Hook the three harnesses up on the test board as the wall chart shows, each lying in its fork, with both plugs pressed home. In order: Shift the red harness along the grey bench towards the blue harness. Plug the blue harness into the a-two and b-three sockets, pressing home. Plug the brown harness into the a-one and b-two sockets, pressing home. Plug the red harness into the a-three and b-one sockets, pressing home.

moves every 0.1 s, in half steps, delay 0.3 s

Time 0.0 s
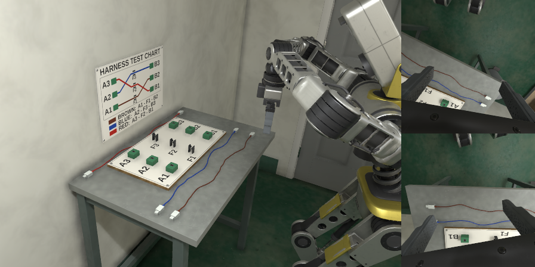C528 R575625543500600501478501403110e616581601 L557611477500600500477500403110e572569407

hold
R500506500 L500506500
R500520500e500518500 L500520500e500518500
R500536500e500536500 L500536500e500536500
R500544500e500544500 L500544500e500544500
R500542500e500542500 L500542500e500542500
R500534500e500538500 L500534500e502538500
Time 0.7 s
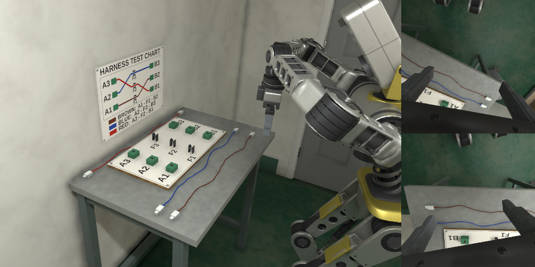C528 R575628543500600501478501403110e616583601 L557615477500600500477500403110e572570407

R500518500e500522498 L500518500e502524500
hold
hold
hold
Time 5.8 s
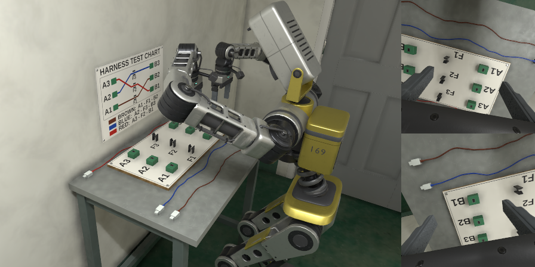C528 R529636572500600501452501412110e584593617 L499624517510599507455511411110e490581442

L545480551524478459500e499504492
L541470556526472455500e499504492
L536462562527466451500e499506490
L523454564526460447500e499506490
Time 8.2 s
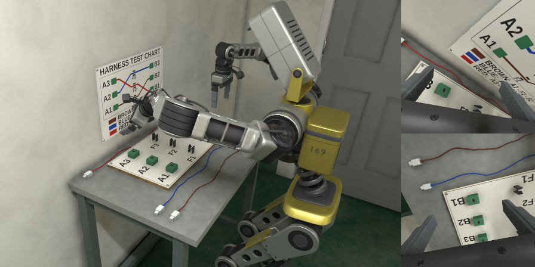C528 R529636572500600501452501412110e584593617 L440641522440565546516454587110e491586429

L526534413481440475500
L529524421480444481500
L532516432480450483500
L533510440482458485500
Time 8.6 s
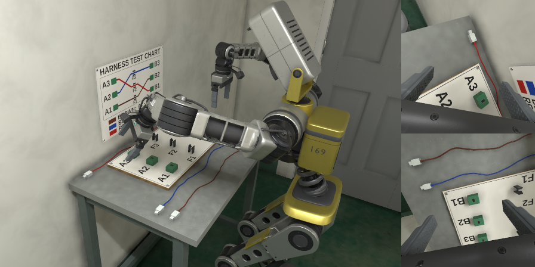C528 R529636572500600501452501412110e584593617 L441654500447584504459469586110e490586431

L529506448483464490500e495506505
L526502457485468492500e495506505
L523500467487474494500e497504506
L520498474489482494500
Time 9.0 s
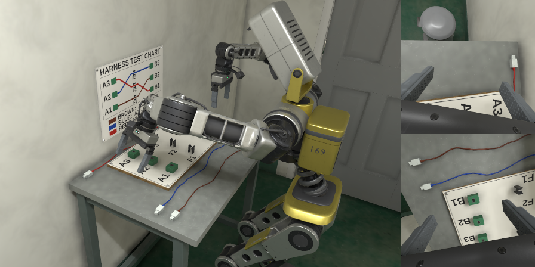C528 R529636572500600501452501412110e584593617 L448658484462589474426488567110e490586433

L515498482493488495500
L508498489494492497500
hold
hold
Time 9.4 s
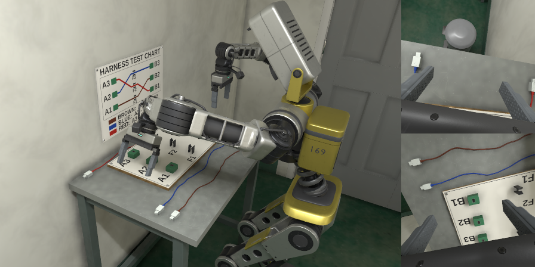C528 R529636572500600501452501412110e584593617 L453658476474587459414498551110e489587433

hold
R500500498
R499502494496502499500
R498504486492502501500
R497504475486504500500e502498500
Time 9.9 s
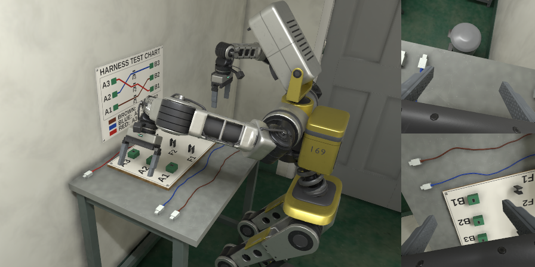C528 R529636572500600501452501412110e584593617 L454658474476587456412500548110e489587434

R496504467482508500500e502496500
R496504459478510499500e500498500
R495504449472512498500e500498500
R494500443468516498500e502496500
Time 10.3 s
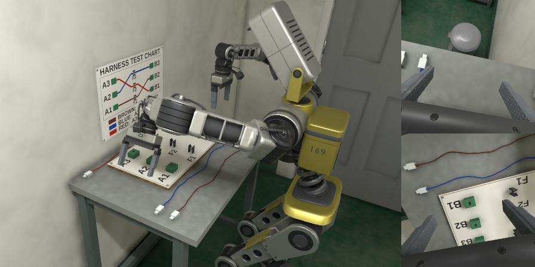C528 R528637569500600494451495413110e584593617 L454658474476587456412500548110e489587434

R491494436464520497500e502498500
R487488432458522496500e502500500
R484482429454528494500e502498500
R477474430451534491500e502498500
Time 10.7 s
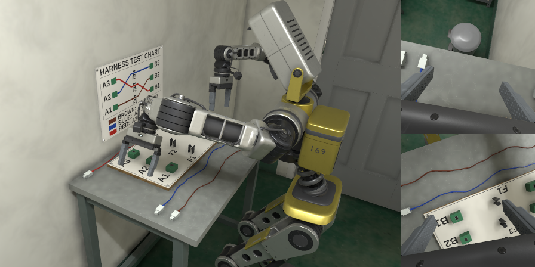C528 R527638560500597478444481419110e584593617 L454658474476587456412500548110e489587434

R471466431449538489500e502498500
R462458438447542487500e502498500
R451452447444548484500e504498501
R441450460442554480500e504500501
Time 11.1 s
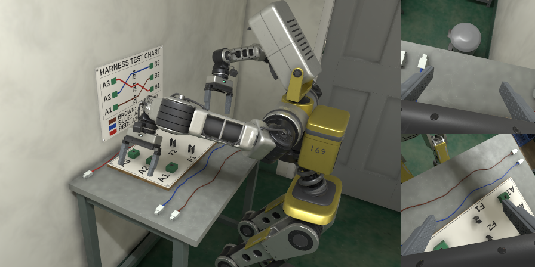C528 R523634543495583445426459446110e584592616 L454658474476587456412500548110e489587434

R431448476442558478500e502500500
R420450495443562474500e502498500
R411456516441568472500e502498500
R406468539442572470500e504498501
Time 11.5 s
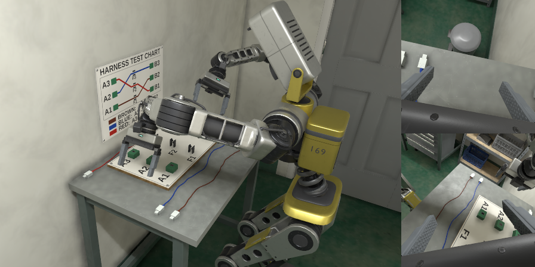C528 R513624531479556420410457494110e584591616 L454658474476587456412500548110e489587434

R406482564444576466500e504498501
R410500584446578464500e502498500
R419522592451578463500
R436554582455574457500
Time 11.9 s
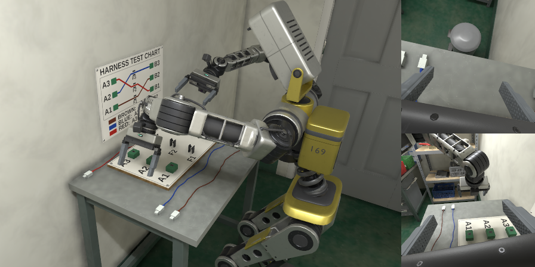C528 R494615533446528421416487553110e584591616 L454658474476587456412500548110e489587434

R457586561464568455500e470498486
R476606555473566450500e464502485
R493604578475572450500e472500486
R506584614476580456500e487498492
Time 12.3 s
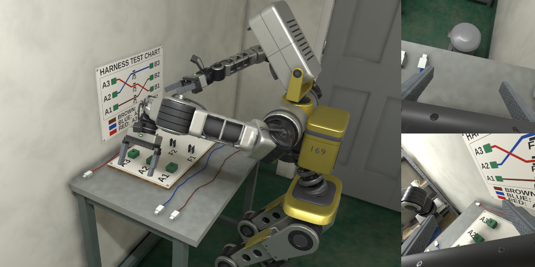C528 R477620552415525453462533586110e583589615 L454658474476587456412500548110e489587434

R521566638479586461500e500496498
R541554641481588463500e506494501
R561550630483584465500e508498503
R575546611485578466500
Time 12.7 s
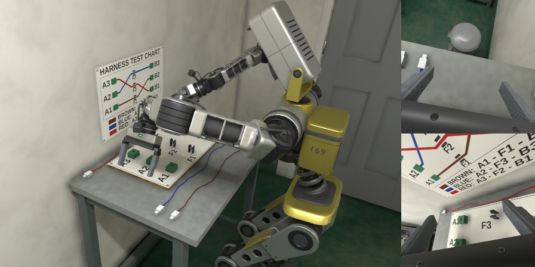C528 R474641570414550494526554580110e578590613 L454658474476587456412500548110e489587434

R586540595489574466500
R593532575490568468500
R595524558492562469500
R593518543494556469500
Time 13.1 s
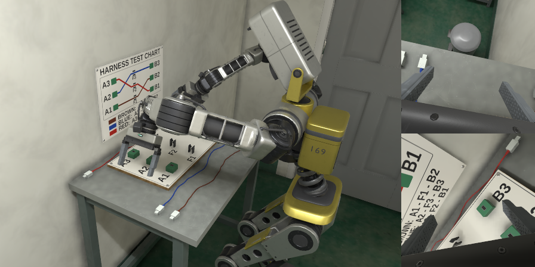C528 R487652598440573533579548537110e579589613 L454658474476587456412500548110e489587434

R586512532494550471500
R580506523496544473500
R571500514497538475500
R559496508497532477500
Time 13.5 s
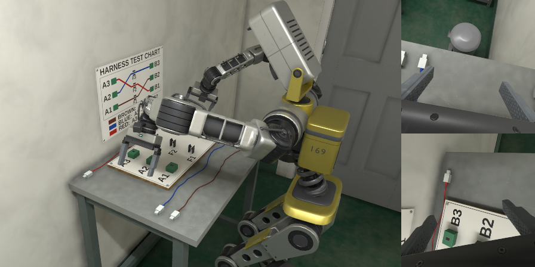C528 R508658611479585548596528492110e581589614 L454658474476587456412500548110e489587434

R550496505499526482500
R540496502498520486500
R530496500500514488500
R518496500499508492500
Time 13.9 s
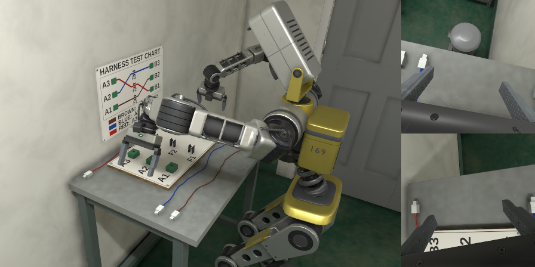C528 R524659614510588547592509463110e582589614 L454658474476587456412500548110e489587434

R508498499
hold
hold
hold
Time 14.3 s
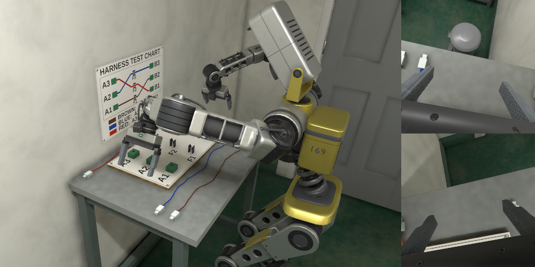C528 R531658615523587544588500453110e583589615 L454658474476587456412500548110e489587434

R460506523506492497479 L459506521495510505479e487520520
R421514546513484496460 L418512541491522509460
R406518554515482494479 L402518549489526509460e477532563
R410516552515482496480 L402516549488526511473e479540562
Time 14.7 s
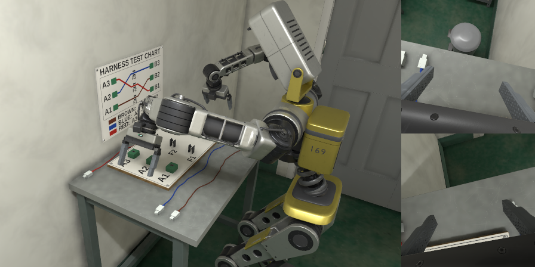C528 R530658615523586544588500453105e583589615 L453658475475586456413500549110e489587434

R410516552515480496500 L404516549488528512500e484534569
R408518554515478496489e438546465 L402520549490528513489
R408524552515480496500 L404524549490526511500
R413532548515482496500 L409528548490526511500
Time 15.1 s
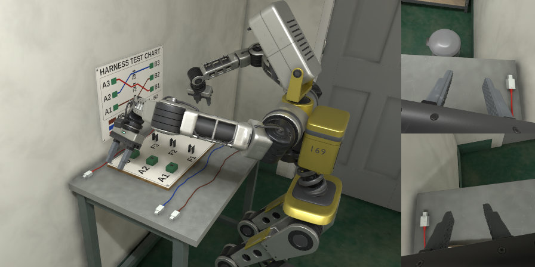C528 R510661627520580556594501465050e568593608 L432661486461580455424499564051e484594446

R424534542514482498500 L420532541490524511500e500558559
R441532534510486497500 L437532532493518509500
R467520520506492499500 L465520519495510505500
L489506509
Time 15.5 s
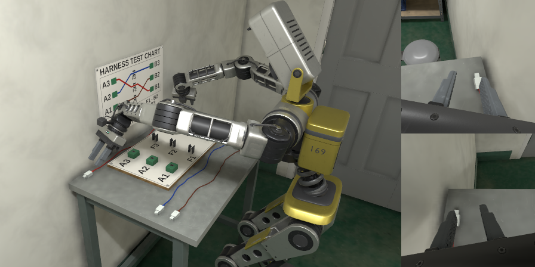C528 R491667638515573566598500478039e554605599 L412667496447573458437499578040e483603463

hold
hold
R494530497500492500500 L502530498500494500500
R493556495500488500500 L506558499500486500500
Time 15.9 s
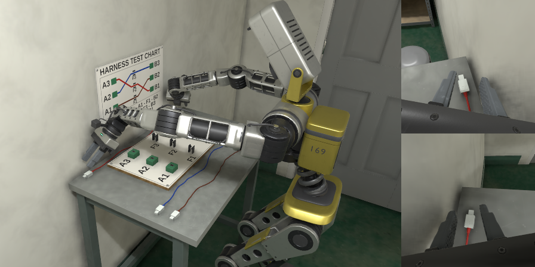C528 R485671641512571570599500483039e547613591 L406671500442571459442500582040e483611470

R494554497 L504554501
R498530500500498500491 L502530500500496500490
R500514498 L500512498
R500506500500500500491 L500506500500500500496
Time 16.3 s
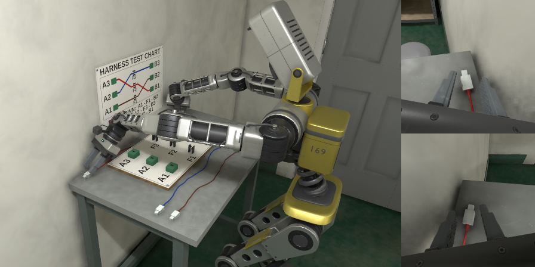C528 R484678640509571570599500488039e548616592 L407679500445571456437500578040e484616473

R500504500 L500504500
R500502500500500500496 L500504500500500500496
R500504500 L500502500
L500502500
